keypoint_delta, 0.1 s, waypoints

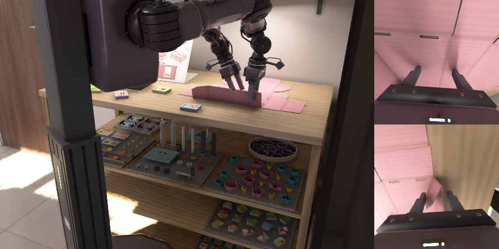R 258 458 1322, -7 100 3, -45 0 -89, 54. L 226 488 1490, 40 89 -21, 47 0 88, 80. Base. Camera 506, 0 40 92, 100 0 0

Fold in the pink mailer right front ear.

R499500499498499494506501510 L502507499499502506493502499 B500500500
